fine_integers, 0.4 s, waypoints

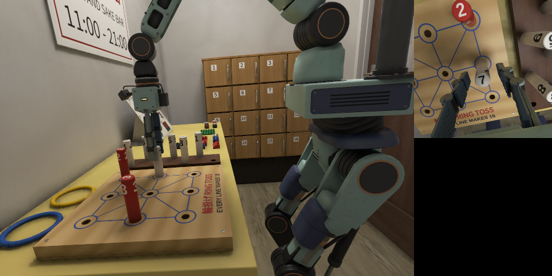R 504 142 84, 1 0 -100, 17 -99 0, 56. Base. Camera 232 685 255, 20 -95 -24, -98 -19 -8
50371,14233,8439,-31279,-2635,-183,5593,0,0,0

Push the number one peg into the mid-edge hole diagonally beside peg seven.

49086,11502,14691,-31280,-2633,-175,5591,-10,-13,0
